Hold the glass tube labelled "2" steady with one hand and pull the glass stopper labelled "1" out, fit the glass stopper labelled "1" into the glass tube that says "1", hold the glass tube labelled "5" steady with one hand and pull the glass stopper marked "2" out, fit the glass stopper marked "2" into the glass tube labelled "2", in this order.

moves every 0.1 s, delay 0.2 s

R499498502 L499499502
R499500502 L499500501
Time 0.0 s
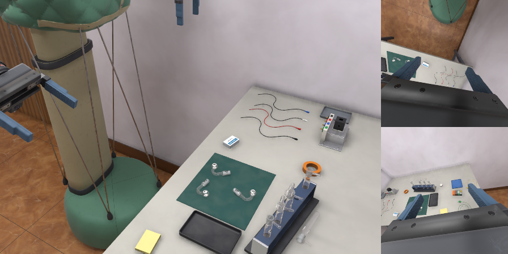C536 R434598387582541461457501410110e301636476 L497607552500600500545500589110e520439604

R499503501e502505497 L499504501e504508499
R500508501e502510496 L500509502e503513499
R500512501e502515496 L500514502e503519500
R500516502e502518497 L500517501e504522500
R499522502e501522499 L499523501e504526496
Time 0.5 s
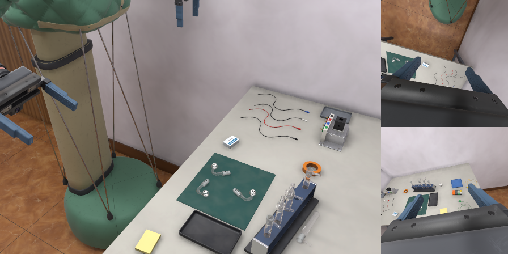C536 R434602387582541461457501410110e301640476 L497610552500600500545500589110e520442604

R499525502e501523500 L499526502e503527492
R499525501e502524500 L499526502e503527493
R499521501e502522498 L499522502e503525498
R500518502e502521497 L500520502e503524500
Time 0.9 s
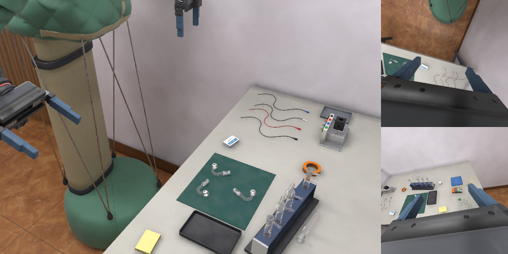C536 R434612387582541461457501410110e301650477 L497621552500600500545500589110e520452602

R500518502e501521497 L500520502e503524499
R499520502e501521498 L499521502e504525498
R499519501e501520497 L499520501e504524499
R499520501e502522498 L499521501e504525498
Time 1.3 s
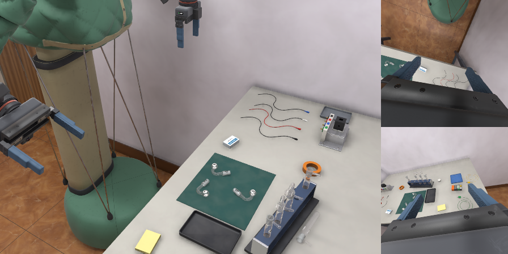C536 R434621387582541461457501410110e301658477 L497630552500600500545500589110e520461602

R500519501e502521497 L500520501e503524499
R500519502e501521497 L500519502e503524500
R500518502e501520496 L499519502e504524502
R499519502e501522497 L499521502e504525500
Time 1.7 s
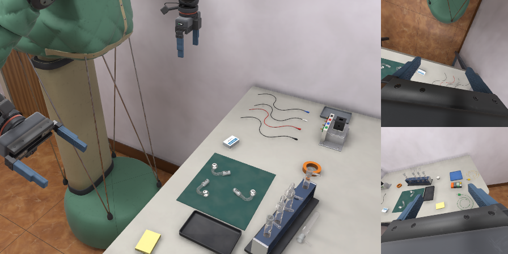C536 R434630387582541461457501410110e301667477 L497639552500600500545500589110e520470602

R499520502e502522498 L499522502e503526498
R499521501e502522498 L500522501e503525498
R500520501e502522498 L500521501e504525499
R500520501e501521497 L499521501e504525499
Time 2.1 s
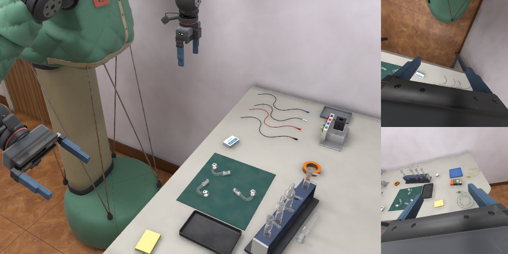C536 R434638387582541461457501410110e301676477 L497647552500600500545500589110e520479602

R500518502e501520497 L499519502e503524500
R499519502e501521498 L499520502e503524499
R499519501e502521498 L500520501e503524499
R499519501e501521498 L500520501e503524499
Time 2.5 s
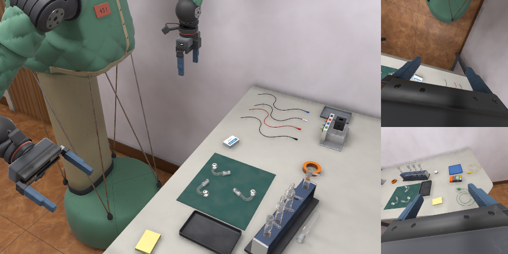C536 R434647387582541461457501410110e301685477 L497656552500600500545500589110e520488602

R500519501e501521497 L499520501e503524500
R500518502e501521497 L499519502e503524502
R500515501e502520495 L499516502e504523505
R499510501e501516494 L500511501e504519507
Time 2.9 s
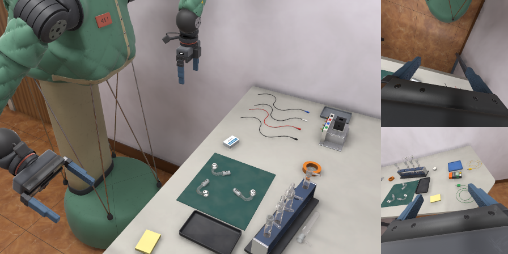C536 R434657387582541461457501410110e301694476 L497666552500600500545500589110e520497602

R499506502e501510496 L500507501e503513504
Le503507500
hold
hold
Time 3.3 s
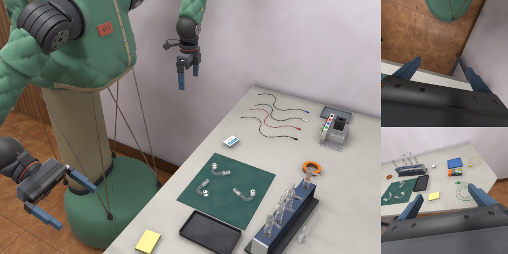C536 R434660387582541461457501410110e301699475 L497669552500600500545500589110e520501605

hold
hold
R507492499506497501493 L498492492502509499485e522516513
R516484497513493502481 L497484482506520499460e540530523
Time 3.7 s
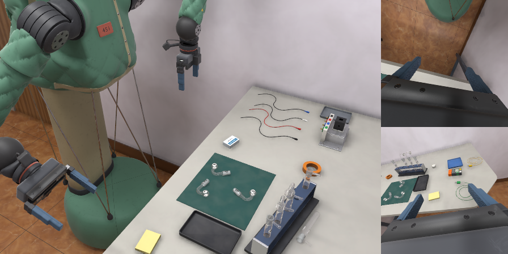C536 R434660387582541461457501410110e301699475 L497669552500600500545500589110e520501605

R525476496520489502500 L498477474509530498464e545538518
R529472495525486503470 L499474468511537498460e526528496
R495502505493503500500 L502499502500501500500
hold
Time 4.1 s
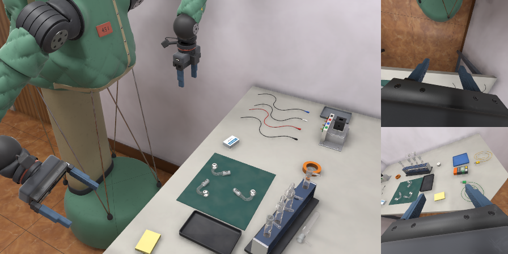C536 R440655385585549480467521408081e305687453 L496665547501600505558495581058e529508611

hold
R496496503497501499500
R500499502
R499500501 L498500496500500499486e504507490
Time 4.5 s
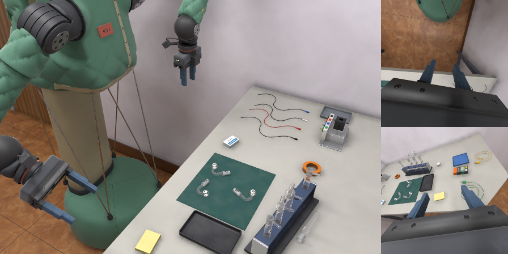C536 R438656386584546471462511408078e302693464 L497665547502600505559495581042e528507611

L491499481502501495500e504512472
R499499501 L485499465504503491500e491509447
L482500453504507489500e474502430
L482501449503511488500e464500429
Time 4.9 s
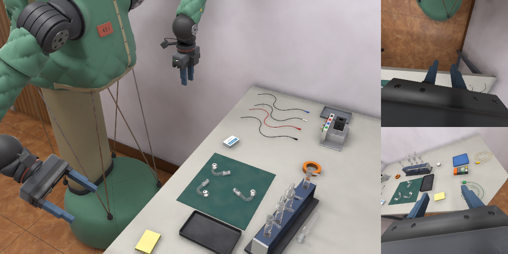C536 R438656387584546471462511408078e302693465 L494665541508599508560489579028e527509601

L484501451501513489500e465502439
L489501456500514490500e470504451
L493500463498514493500e478505463
L497501475498511496500
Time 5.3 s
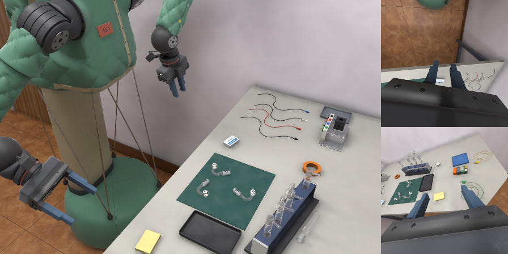C536 R437657385584546471462511408078e302693465 L488666521524597509569477569028e512509576

L498500488499507498500
hold
hold
L500499501
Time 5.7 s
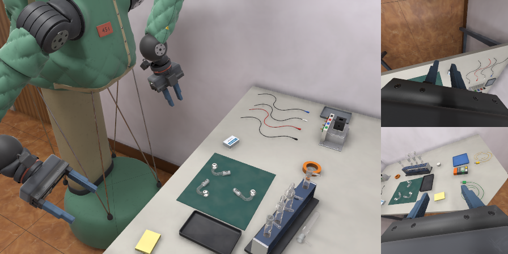C536 R438657386584546471462511408078e302693465 L486666512530595504576474559028e509509570

L500499501
hold
L500498503
hold
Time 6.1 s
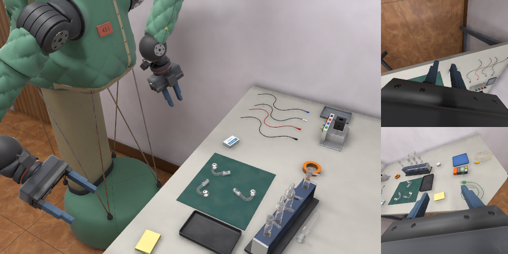C536 R438657386584546471462511408078e302693465 L486666512530595504576474559028e509509570

hold
hold
R508489505503495500460
R519479509506489500460
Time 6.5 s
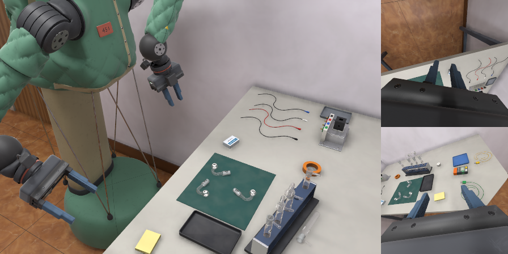C536 R438657386584546471462511408078e302693465 L486666512530595504576474559028e509509570

R530469512509483500460
R536463514511479500467
R539459517512476499500
R539457518513475499500
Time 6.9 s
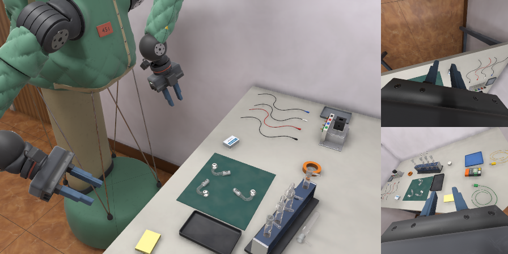C536 R449646390587548496483523404022e308683447 L486666512530595504576474559028e509509570

R539459517513475500500
R539460515513475500500
R537466513513477499500
R533472511512479499500
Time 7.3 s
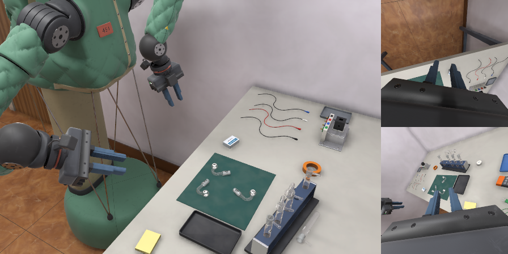C536 R466630396582545536517540410022e322666424 L486666512530595504576474559028e509509570

R528477509510482499500e529458467
R522482507508486500500e524463474
R517488505506489500500e523478482
R516489504506490499500e528488485
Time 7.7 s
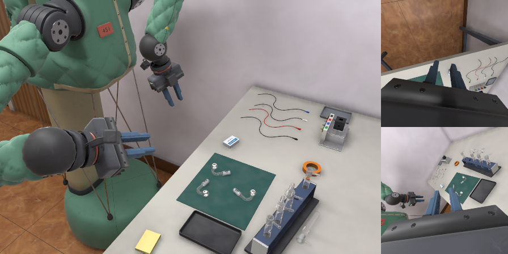C536 R478621399569537562539553425022e333649410 L486666512530595504576474559028e508509570

R517489504506490499500
R519489504508492501500
R523490503511494504500e547517493
R524490502512495505500e555530498
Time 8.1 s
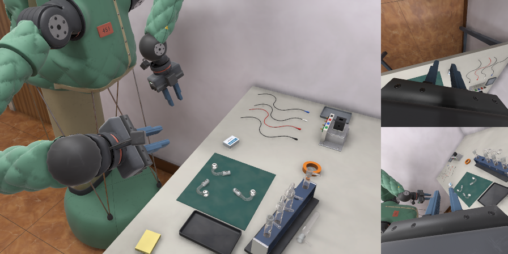C536 R487616400559529576549561438022e344645404 L486666512530595504576474559028e508509570

R529490503514496507500e560535502
R540490501522503514500e553523501
R551492498530511521500e544512500
R558495495535514526500
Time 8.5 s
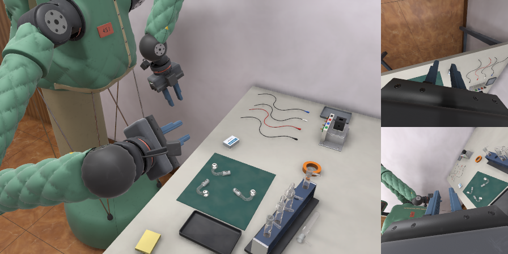C536 R502613400555517582538583458022e365655404 L486666512530595504576474559028e508509570

R560500492535515527500
R560507490534515527500
R560512487535515526500
R560517487535515526500
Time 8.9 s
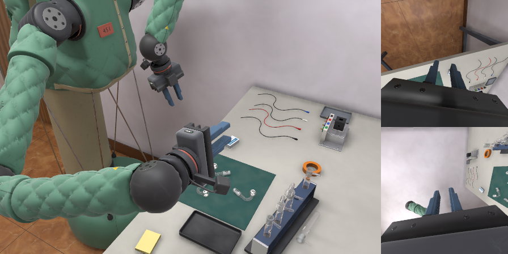C536 R524614397565502576502600496022e380656403 L486666512530595504576474559028e508509570

R558520486535515527500
R555522487535516527500
R553524488535516528500
R548526491534515528500
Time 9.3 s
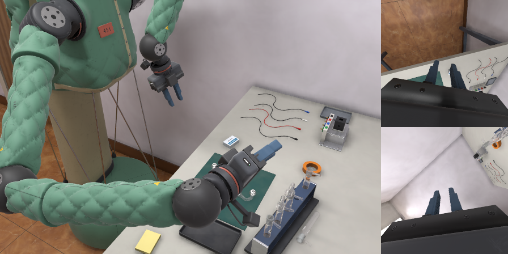C536 R552624390582495557467578554022e391656403 L486666512530595504576474559028e508509570

R543527493531514528500
R537529495522511528500
R532530497512506529500
R526532500501501529500
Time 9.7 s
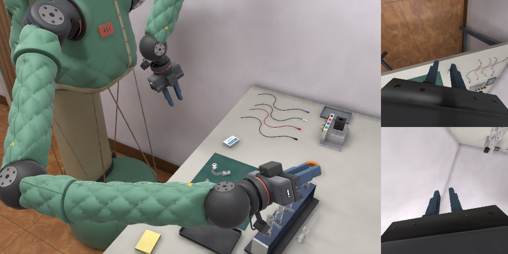C536 R568634388589507545456539581022e399648401 L486666512530595504576474559028e508509570

R521532503494496528500
R517532505491493529500
R513531506491493529500
R509531508491493529500
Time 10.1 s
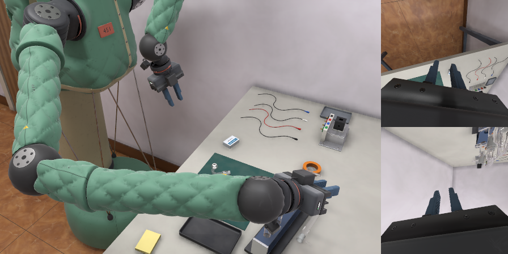C536 R578648388577542547441521578022e414634400 L486666512530595504576474559028e508509570

R506531509491493528500
R503531510491493528500
R501530510491493527500
R500530510491492528500
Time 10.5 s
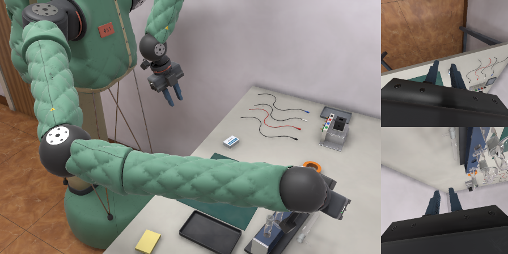C536 R581662391549574547429503570022e433623404 L486666512530595504576474559028e508509570

R500528510491492527500
R501528511491492528500
R500526510492493526500
R499523510493494524500
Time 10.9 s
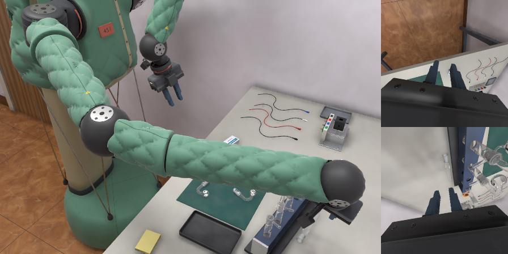C536 R582675394511591540424481563022e455617415 L486666512530595504576474559028e508509570

R497519508494495520500
R496516509496496513500
R495512508497498506500
R494509505
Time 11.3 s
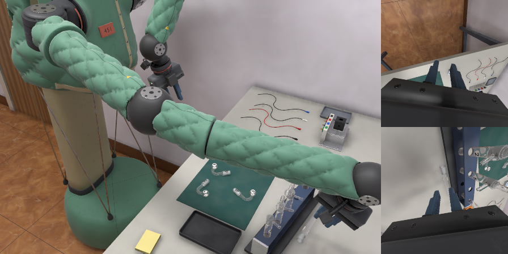C536 R582684396482593533428465560022e476617431 L487666512530595504576474559028e507509570

R495506505
L499499501
R497501504
hold
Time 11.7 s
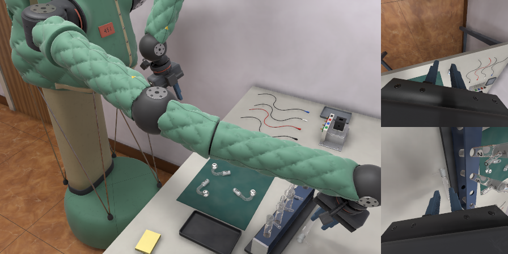C536 R581687397481593532428465560022e475618431 L486666512530595504576474559028e507509570

L500498502
R498497503
hold
R497499503 L499499501
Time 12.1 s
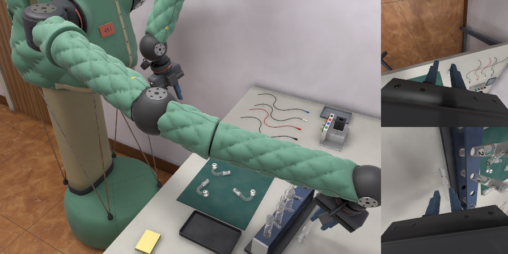C536 R581687398481593532428465560022e475619431 L486666512530595504576474559028e508509570

R493506504500500499500
R490513505
R489516506
R491516507500500499500
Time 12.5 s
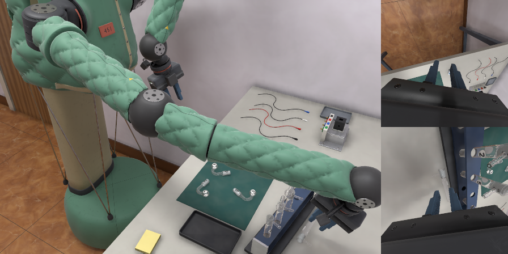C536 R579691398481593532428465560022e472620428 L486666512530595504576474559028e508509570

R493515508
R494513506
R496510506
R497508505
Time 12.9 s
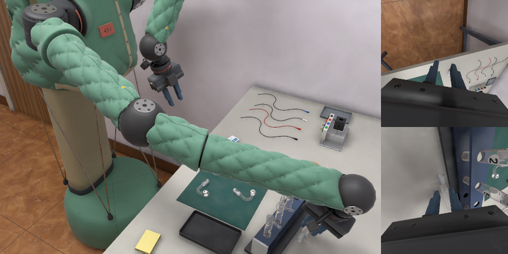C536 R577698400482593532427466560022e468624425 L486666512530595504576474559028e508509570

R497504503
R497502502
hold
hold
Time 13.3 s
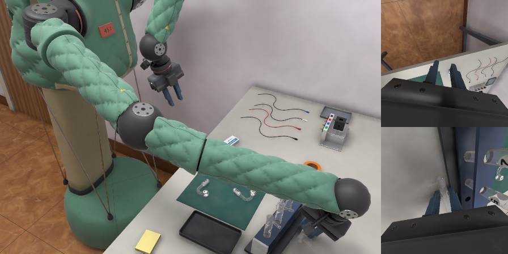C536 R576701401482593532427466560022e467625425 L486666512530595504576474559028e508509570

R499498502499500500478
hold
R499499502
hold
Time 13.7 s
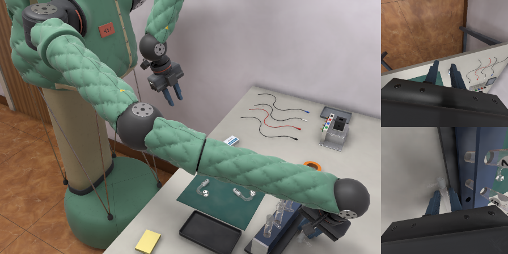C536 R576701401482593531427466560017e467625425 L486666512530595504576474559028e508509570

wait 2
R501488500
R504478498
R507470496500500499500
R508470496501499496500
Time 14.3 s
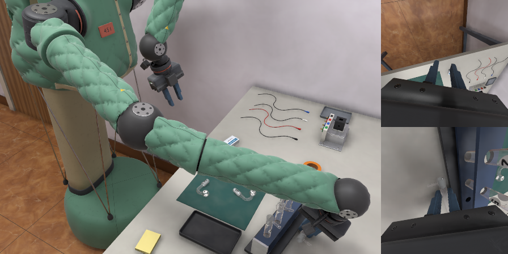C536 R577698401482593531427466560016e468623425 L486666512530595504576474559028e508509570

R510470497502495487500
R510474498504492478500
R510475498505490472500
R511476499505489471500 L499499500
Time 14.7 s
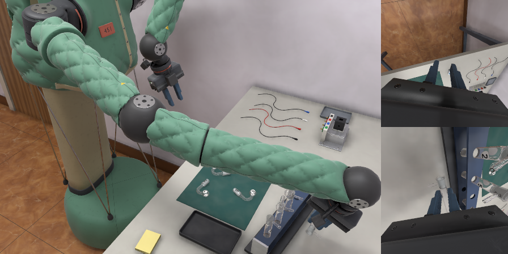C536 R581687398492594533421474556016e463619420 L486666512530595504576474559028e508509570

R512476500503489470500
R512475500501490469500 L500499502
R510473500499491469500
R508472500498491469500e473514488
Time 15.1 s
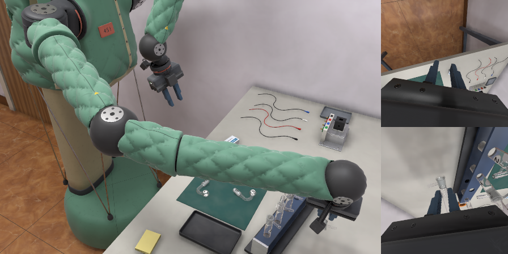C536 R587677398529588539409512540016e448622411 L486666512530595504576474559028e508509570

R508470500496492469500
R507470499494493468500
R505470500493494469500
R504470501492495469500
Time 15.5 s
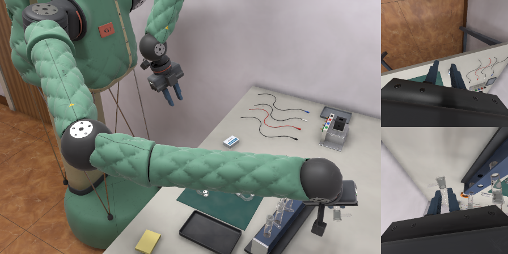C536 R590667397556573540417548529016e433627405 L486666512530595504576474559028e508509570

R503468502490496469500
R501468502488498470500
R499467502487499470500
R498467503486500470500
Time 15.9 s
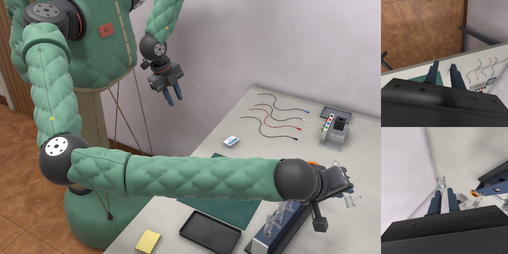C536 R591655397580549536444581515016e422636402 L486666512530595504576474559028e508509570

R497468504484502470500
R496468505483504471500
R494469507482506472500
R492471508481509474500
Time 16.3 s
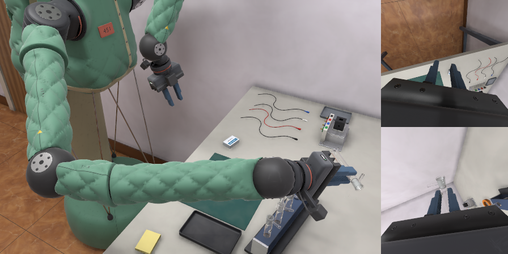C536 R590640398595515527487599492016e414648404 L486666512530595504576474559028e508509570

R489474510479512476500
R488475511477514478500
R489480513478515483500
R490484517480515487500
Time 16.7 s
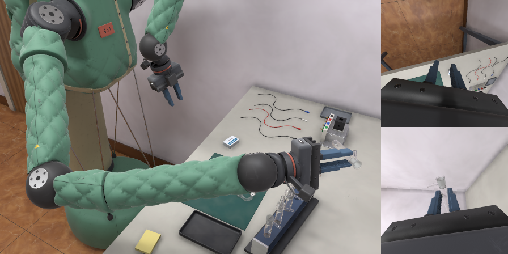C536 R586630401599488511516591462016e409661408 L486666512530595504576474559028e508509570

R489487517480515490500e490468484
R487493519479516492500e494473488
R486502523477518495500e498486494
R487507520478521499500e501491497
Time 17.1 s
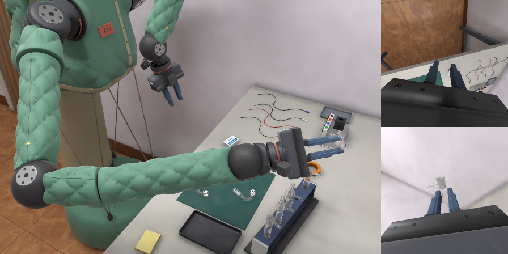C536 R583626405597475497518575437016e403648402 L486666512530595504576474559028e508509570

R489514514483523505500
R491521509486525511500
R492526506488524516500
R493529506489523519500
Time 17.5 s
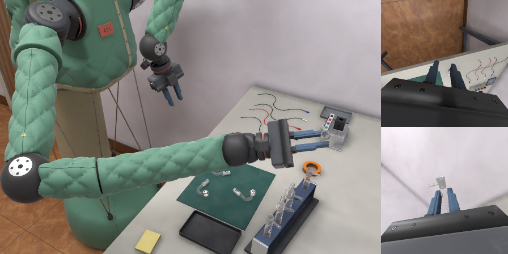C536 R578631412593473475494555416016e403642400 L486666512530595504576474559028e508509570

R493529506491522520500
R493531507491521523500
R494532509491519526500
R494531510491516526500e529495506
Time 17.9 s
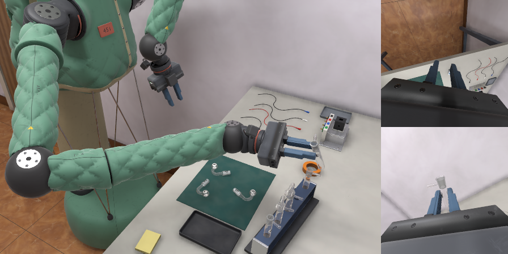C536 R575644414585492448454534418016e410638400 L486666512530595504576474559028e508509570

R495527509492513523500e526496506
R496522507494509517500e521500506
R497517505e513503505
R499511503e506506504
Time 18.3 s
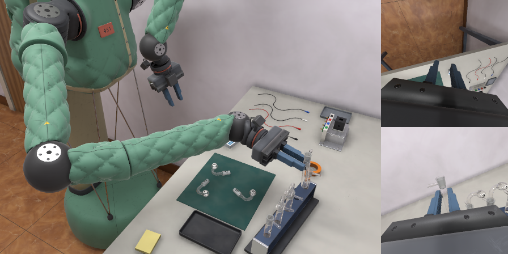C536 R572657417572512431431504428016e420636402 L486666512530595504576474559028e508509570

R499505501500500500500
R499502501 L499499501
hold
R500499502
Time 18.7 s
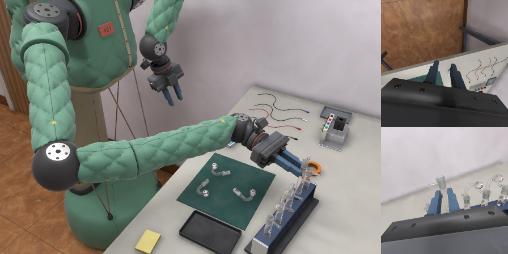C536 R572662418570514430429501430016e421638403 L486666512530595504576474559028e508509570

hold
hold
hold
hold
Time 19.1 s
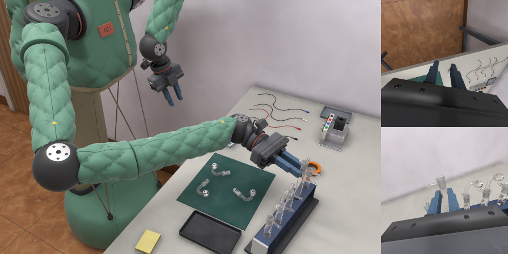C536 R572662418570514430429501430016e421638403 L486666512530595504576474559028e508509570

hold
R499497502
R499496502
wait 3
R500502501
R501506501499501500500
